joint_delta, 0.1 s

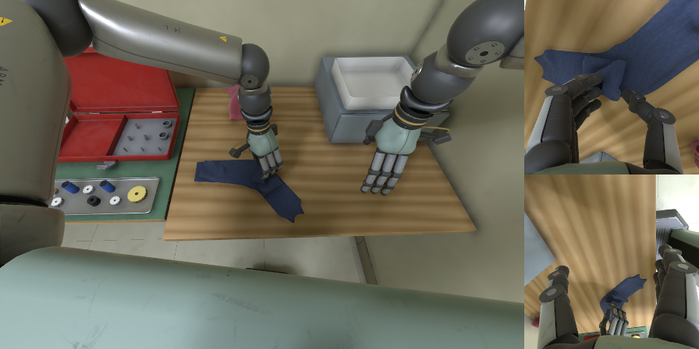R joints 127 47 -120 123 -75 19 -15, 448 -233 164, 1 1 -100, -100 3 -1, 126, tips 0 -76 145, 23 74 147, 0 73 147, -23 74 147. L joints 107 18 -117 102 -60 20 36, 477 40 61, -13 -11 -99, 73 66 -17, 31, tips 0 25 145, 23 -23 146, 0 -23 146, -23 -23 147. Torso joints 674. Base. Camera 124 7 586, 52 6 -85, 11 -99 0

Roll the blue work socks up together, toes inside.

Rt500500500i500500500m500500500r500500500 L527507516503479530499501t500501500i500500500m500500500r500500500 B500500500
